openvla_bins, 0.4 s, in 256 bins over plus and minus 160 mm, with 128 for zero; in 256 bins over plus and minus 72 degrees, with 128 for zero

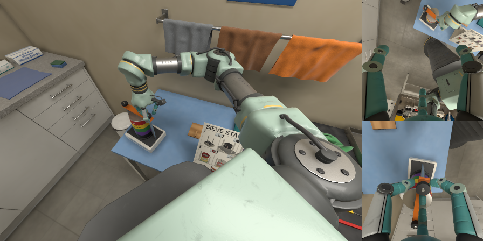R -152 -25 606, 0 62 79, -80 48 -37, 37, tips 0 -27 146, 23 13 147, -23 13 146. L -298 -215 164, 0 61 79, 85 -42 33, 142, tips 0 82 147, 71 -41 147, -71 -41 147. Base. Head -32 52. Camera 1531, 0 -61 -79

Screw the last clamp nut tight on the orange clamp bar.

128 129 128 128 99 91 67 128 128 128 128 128 128 128 128 128 128 128 128 128 128 128 255 128 128 128 128 128 128 128 128 128 128 128 128 128 128
